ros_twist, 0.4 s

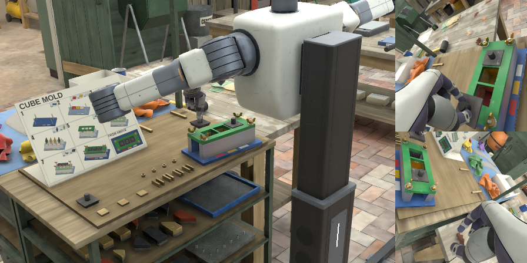R 389 -383 203, 0 0 -100, 74 67 0, 11, tips 15 29 125, 15 66 126, 7 44 74, -10 40 66, -21 39 60. L 411 5 170, 0 0 -100, -65 76 1, 6, tips 15 -31 124, 16 -59 125, 6 -45 62, -10 -42 56, -22 -42 51. Base. Camera -837 1092 861, 69 -59 -41, -67 -75 -4

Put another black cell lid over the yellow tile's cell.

right_twist: {linear: {x: 0.000, y: 0.000, z: 0.000}, angular: {x: 0.00, y: 0.00, z: 0.00}}
right_gripper: {position: 0.011}
right_thumb: {thumb_x: 0.000, thumb_y: 0.000, thumb_z: 0.000}
right_index: {index_x: 0.000, index_y: 0.000, index_z: 0.000}
right_middle: {middle_x: 0.000, middle_y: 0.000, middle_z: 0.000}
right_ring: {ring_x: 0.000, ring_y: 0.000, ring_z: 0.000}
right_little: {little_x: 0.000, little_y: 0.000, little_z: 0.000}
left_twist: {linear: {x: -0.013, y: -0.200, z: -0.037}, angular: {x: 0.00, y: 0.00, z: -0.06}}
left_gripper: {position: 0.000}
left_thumb: {thumb_x: 0.000, thumb_y: 0.000, thumb_z: 0.000}
left_index: {index_x: 0.000, index_y: 0.000, index_z: 0.000}
left_middle: {middle_x: 0.000, middle_y: 0.000, middle_z: 0.000}
left_ring: {ring_x: 0.000, ring_y: 0.000, ring_z: 0.000}
left_little: {little_x: 0.000, little_y: 0.000, little_z: 0.000}
cmd_vel: {linear: {x: 0.000, y: 0.000}, angular: {z: 0.000}}
